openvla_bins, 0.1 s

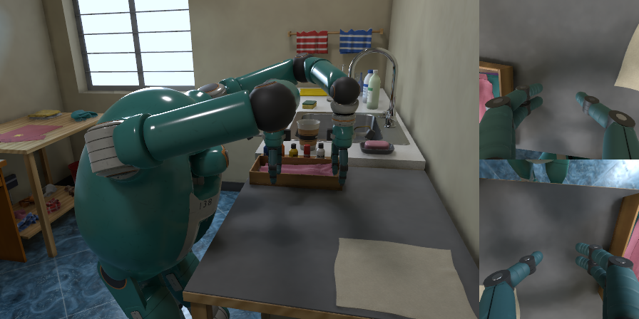R 99 41 1077, 4 93 37, 14 -37 92, 50, tips 0 -34 145, 12 33 146, -12 33 146. L 282 41 1050, 5 93 37, -14 37 -92, 50, tips 0 34 145, 12 -33 147, -12 -33 147. Base. Camera 524, -4 -94 -35

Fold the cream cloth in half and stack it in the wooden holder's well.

131 131 118 128 121 125 102 128 128 128 128 128 128 128 128 128 132 129 123 128 121 125 101 128 128 128 128 128 128 128 128 128 128 128 128
